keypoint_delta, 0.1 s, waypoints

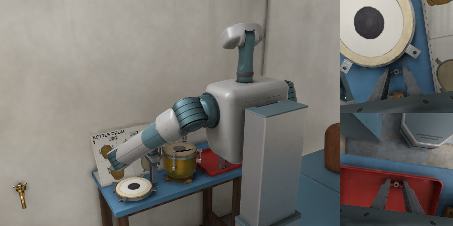R 304 925 1644, 1 100 0, -88 1 -47, 34. L -123 929 1525, -1 100 -1, -40 0 92, 34. Base. Camera 950, -1 33 95, 100 3 0

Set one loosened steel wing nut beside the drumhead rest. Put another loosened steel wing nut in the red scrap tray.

R500502500490500495508501504 L500502500504500492496501509 B500499500
